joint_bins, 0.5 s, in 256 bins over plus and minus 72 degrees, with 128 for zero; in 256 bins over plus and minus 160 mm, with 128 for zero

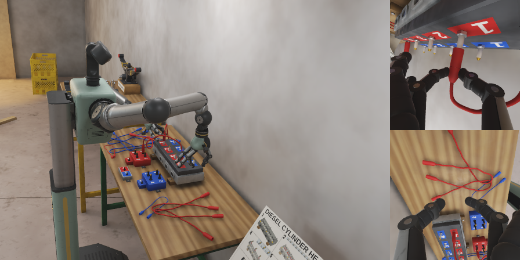R joints 144 62 -139 109 -84 21 -47, 460 -418 293, -1 0 -100, -100 10 1, 33, tips 0 -26 145, 23 102 129, 0 25 146, -23 102 129. L joints 68 81 -104 124 2 0 -16, 516 197 178, 60 -68 -42, 70 70 -12, 10, tips 0 13 143, 23 -78 145, 0 -15 145, -23 -77 145. Torso joints 829. Base. Camera -190 -1624 1026, 42 82 -38, 90 -42 9

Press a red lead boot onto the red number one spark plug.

128 128 128 128 128 128 128 67 128 128 128 128 128 128 128 128 128 128 128 128 132 125 118 124 134 129 126 0 128 128 128 128 128 128 128 128 128 128 128 128 128 128 128 128
